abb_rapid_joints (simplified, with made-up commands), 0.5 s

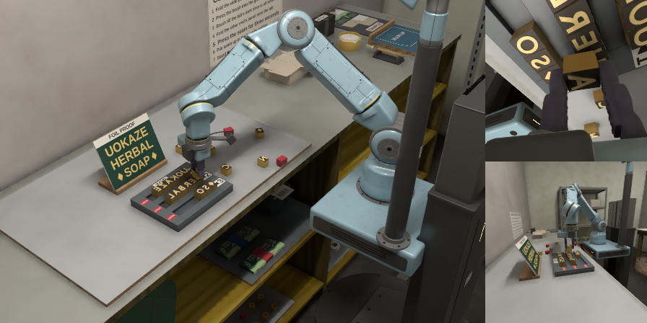R joints -16 44 47 95 -55 68 -17, 431 387 89, 0 0 -100, 96 -27 0, 26. Torso joints 439. Camera -496 1366 1064, 51 -64 -57, -78 -62 0
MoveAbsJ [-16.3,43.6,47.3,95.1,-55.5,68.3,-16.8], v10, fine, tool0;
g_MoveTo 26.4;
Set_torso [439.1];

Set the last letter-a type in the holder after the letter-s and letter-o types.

MoveAbsJ [-23.5,46.5,48.3,92.3,-58.6,69.8,-24.9], v150, fine, tool0;
g_MoveTo 0.5;
